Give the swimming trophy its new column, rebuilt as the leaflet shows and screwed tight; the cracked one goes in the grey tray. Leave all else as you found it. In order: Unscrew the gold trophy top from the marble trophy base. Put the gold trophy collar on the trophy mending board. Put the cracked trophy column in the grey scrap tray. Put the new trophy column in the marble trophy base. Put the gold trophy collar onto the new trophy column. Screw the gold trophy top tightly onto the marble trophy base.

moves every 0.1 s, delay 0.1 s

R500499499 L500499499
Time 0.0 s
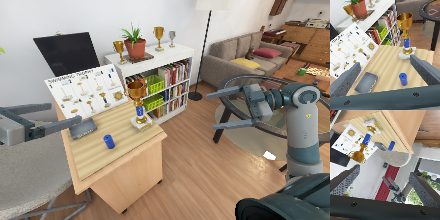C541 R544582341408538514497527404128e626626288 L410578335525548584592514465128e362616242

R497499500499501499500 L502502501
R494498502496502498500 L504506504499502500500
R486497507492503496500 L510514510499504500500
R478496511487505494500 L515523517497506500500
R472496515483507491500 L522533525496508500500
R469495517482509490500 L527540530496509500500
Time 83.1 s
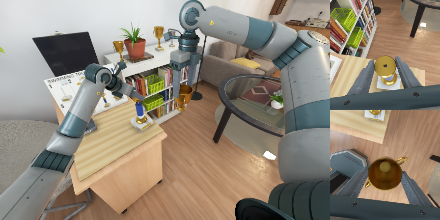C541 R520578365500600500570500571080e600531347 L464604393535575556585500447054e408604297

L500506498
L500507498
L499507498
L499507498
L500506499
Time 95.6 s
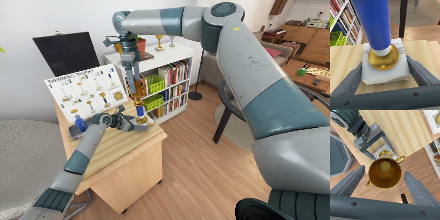C541 R464585391500600500500500600102e540516351 L463653391555564553570500428100e407631274

R501496499500439500500
R501499499500434500500
R500500499500432500500e497510503
R500500498500432500500
R500499498501432501500
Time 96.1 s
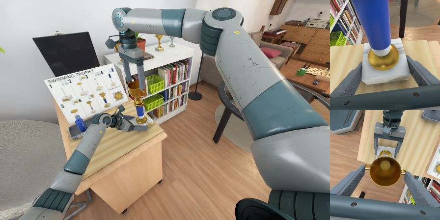C541 R464583391500600500423501564102e540519352 L463653391555564554570500428100e407631274

R500499498500432501500
R500499499500432501500
R501499499500432500500
R500499499501432500500
R501499499501432500500
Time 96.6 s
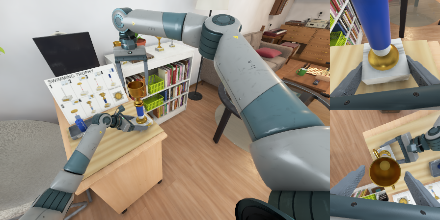C541 R464583391500600500404500472102e540522353 L463653391555564553570500428100e407631274

R501500499500432500500
R500499499500432501500
R500499499500432501500
R500499499500432500500
R501499498500432500500e496506501
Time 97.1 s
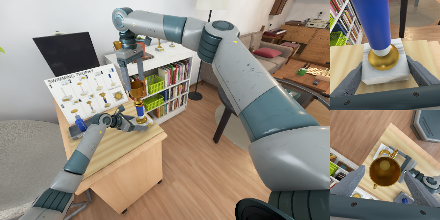C541 R464583391500600500469500405102e541526355 L463653391555564554570500428100e407631274

R500499498501432500500
R501499499501433500500
R501499499500433500500
R500499499500432500500
R500499498500432500500
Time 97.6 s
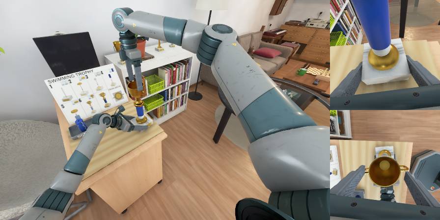C541 R464583391500600500561500421102e541528355 L463653391555564554570500429100e407631274

R500499498500432500500
R501499498500432500500
R501499499500432500500
R500501499500434500500
R500508499500446500500
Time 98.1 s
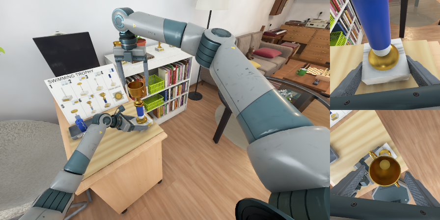C541 R464583391500600500600500506102e540530356 L463653391555564554570500429100e407631274

R500515499500460500500
R500514499500477500500
hold
hold
hold
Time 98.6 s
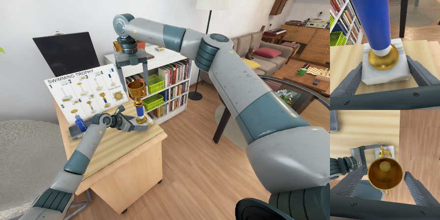C541 R464588391500600500587500549102e541534356 L463653391555564554570500429100e407631274

R501499498
R501499498500500500460
R501499499500500500460
R500499499500500500460
R500499499500500500460
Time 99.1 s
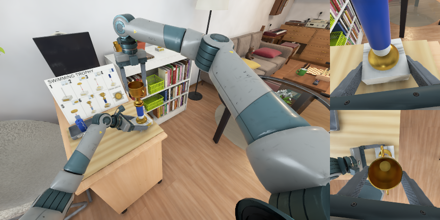C541 R464588391501600500587500550081e541534357 L463653391555564554570500429100e407631274

R500499499500500501490
R500499499500500501490
R500499499500505501490
R500499499500512500500
R500499499500527500500e498495498
R500499499500544500500
R501499499500558500500
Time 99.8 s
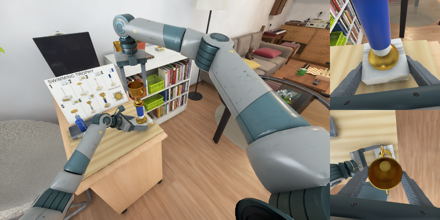C541 R464588391500600499594500533080e541533356 L463653391555564554570500429100e407631274

R501499499500565500500
R501499499500568500500
R501499499500568500500
R501499499500569499500
R502498499500569499500
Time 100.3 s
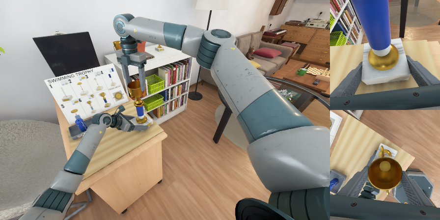C541 R464588391500600500583500445080e541531356 L463653391555564554570500429100e407631274

R502498499500569499500
R502498499500568499500
R502498498500568499500
R502498498499568499500
R502498498499569499500
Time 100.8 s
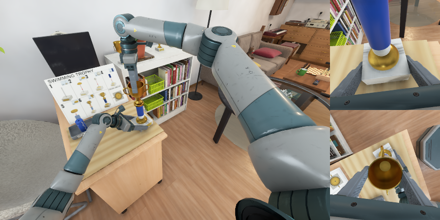C541 R464588391500600500500500400080e542529356 L463653391555564554570500429100e407631274

R502498498499569499500
R502498497499569499500e495493497
R502498497499568500500
R502498497499568500500
R501498497499568500500 L501499499
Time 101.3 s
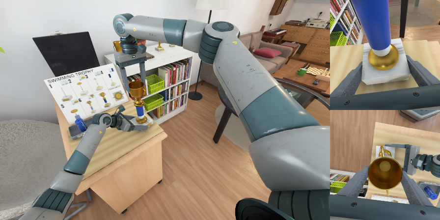C541 R464588391500600501417500445080e542526355 L463653391554564554570500429100e407631274

R501498498499569500500
R500498497499569500500
R500498497499569500500
R500498497499568500500e495493497
R500498497499568500500
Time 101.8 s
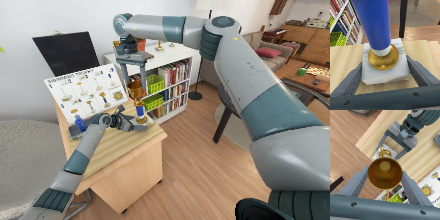C541 R464588391500600500408500539080e541523354 L463653390555564554570500428100e407631274

R500498497499568500500
R500498497500568500500
R500498497500569500500
R499498497500561500500
R499498498500548500500
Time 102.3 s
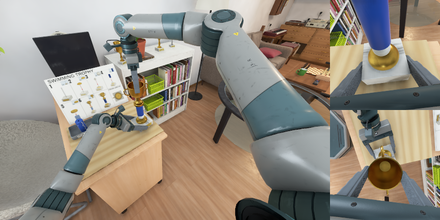C541 R464588391500600500471500596080e541520353 L463653391555564553570500428100e407631274

R499498498500531500522
hold
hold
R501499499500502500500
R501499499
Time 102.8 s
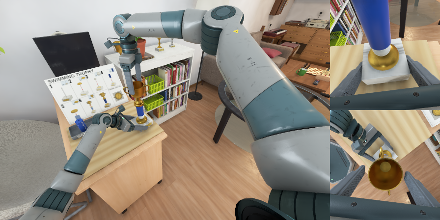C541 R464588391500600500517500599102e540518352 L463653391555564554570500428100e407631274

hold
hold
R500491498500492500500
R500484499500483500500
R500484499500465500500
R501490499500449500500e497503500
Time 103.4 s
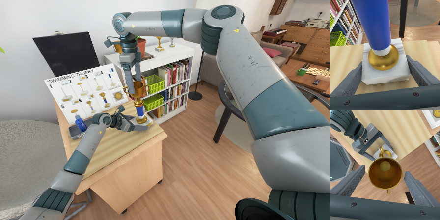C541 R464586391500600500511500599102e540517352 L463653391555564553570500428100e407631274

R501497498500437500500
R501499499500432500500
R501499498500431500500
R500499499500431501500
R500499499500431501500
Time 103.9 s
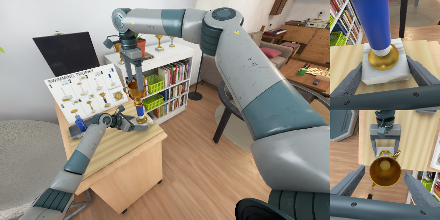C541 R464584391501600500433501575102e540519352 L463653391555564553570500428100e407631274

R500499499501431501500
R501499499501431500500
R501499499501431500500
R501499498500431500500
R500499499500431500500
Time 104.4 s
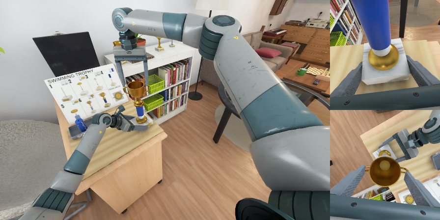C541 R464583391500600500401500485102e541523354 L463653391555564553570500428100e407631274

R500499499500431501500
R500499499500431500500
R501499498500431500500
R500499498500431500500e497505500
R501499499500431501500
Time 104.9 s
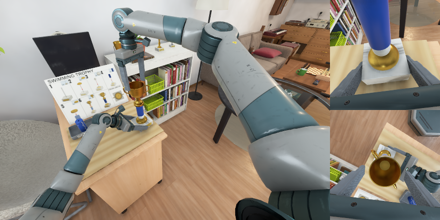C541 R464583391500600500458500409102e540526355 L463653391555564553570500428100e407631274

R501499499500431501500
R501499499500431500500
R500499499501431500500
R500499498501431500500
R500499499500431500500
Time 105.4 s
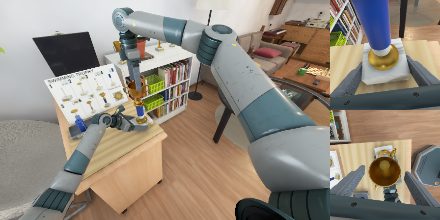C541 R464583391500600500553500415102e540528355 L463653391555564553570500428100e407631274

R501499498500430500500
R500499499500430500500
R500499499500431501500
R500499499500431500500
R501499498500431500500
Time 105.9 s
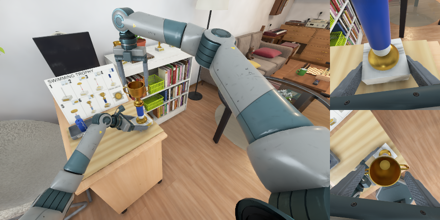C541 R464583391500600500600500498102e540531356 L463653391555564553570500428100e407631274

R501500498501433500500
R501508499501445500500
R500515499500460500500
R500514499500477500500
hold
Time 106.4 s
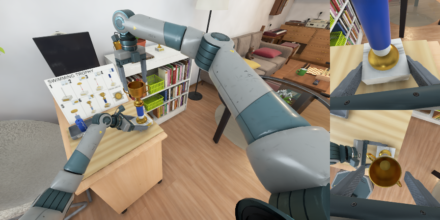C541 R464585391500600500570500571102e541534357 L463653391555564553570500428100e407631274

hold
hold
hold
R500499499500500500460
R500499499500500500460
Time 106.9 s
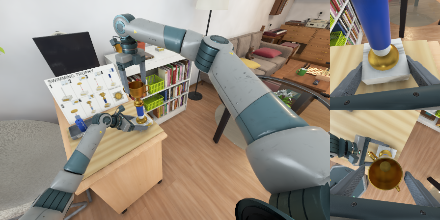C541 R464588391500600500559500580102e541535357 L463653391555564554570500428100e407631274

R500499498500500500460
R500499498500500500490
R500499498500504500490
R500499498500512500490e497497499
R500499498500527500500
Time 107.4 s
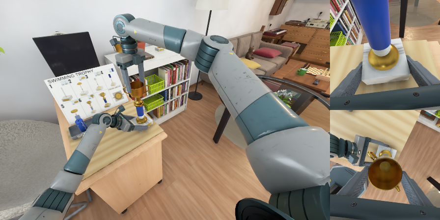C541 R464588391500600500560500580081e541535357 L463653391555564554570500428100e407631274

R500499498500544500500
R500499498500558500500
R500499499500565500500
R500499499500568500500
R501499499500568500500
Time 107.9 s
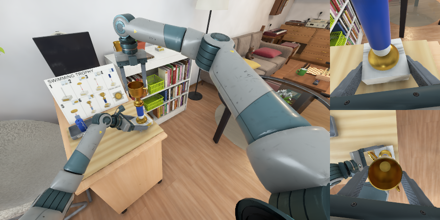C541 R464588391500600500595500531080e541533356 L463653391555564553570500428100e407631274

R501499499500569500500
R501499499500569500500
R501499498499569500500
R501499498499569500500
R501499498499568500500e497493498
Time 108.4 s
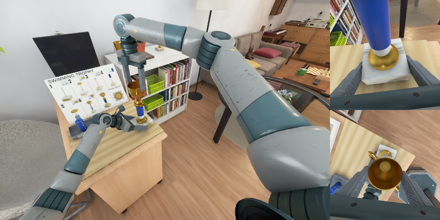C541 R464588391500600500579500438080e541532356 L463653391555564553570500428100e407631274

R501499498499568500500
R501499498499568500500
R501499498499569500500
R501499498499569500500
R501499498499569500500
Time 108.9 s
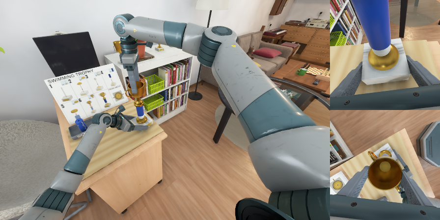C541 R464588391500600501492501400080e541529355 L463653391555564554570500429100e407631274

R501499498499569500500
R501499498499569500500
R501499498499569500500
R501499498499568501500
R501499498499568501500
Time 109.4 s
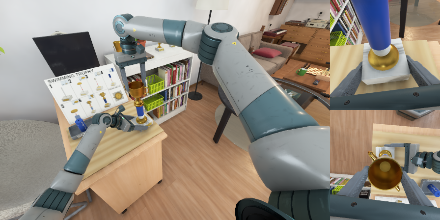C541 R464588391501600501412501452080e541527355 L463653391555564554570500428100e407631274

R500499498499568501500
R500499498499569501500
R500499498499569501500
R500498498500569501500e497493498
R500498498500569501500
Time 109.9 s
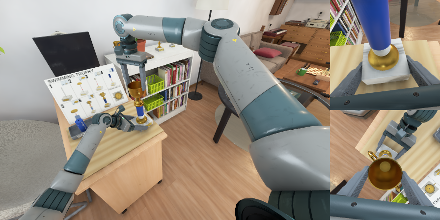C541 R464588391501600500407501537080e541524354 L463653391555564554570500428100e407631274

R500498498500569500500
R500498498500568500500
R500498498500561500500
R500498498500548500500
R500498498500531500522
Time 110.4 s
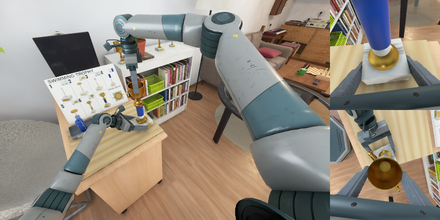C541 R464588391500600500488500599080e541521353 L463653391555564553570500428100e407631274

R500498498500516500500
hold
hold
hold
hold
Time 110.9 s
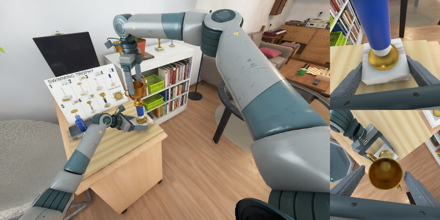C541 R464588391500600500515500599102e541519353 L463653391555564553570500428100e407631274

R500491499500493500500
R500484499500483500500
R500484499500464500500
R501490499501447500500
R501496499501435500500e497507502
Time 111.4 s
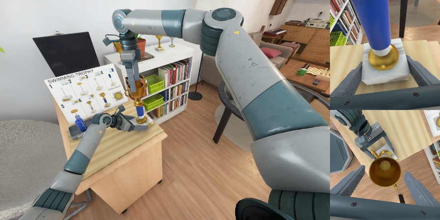C541 R464584391500600500491500600102e540519352 L463653391555564553570500428100e407631274

R501499499500430500500e498508502
R500499498500429500500
R500500498500428500500
R500499498500428501500
R501499499500428501500
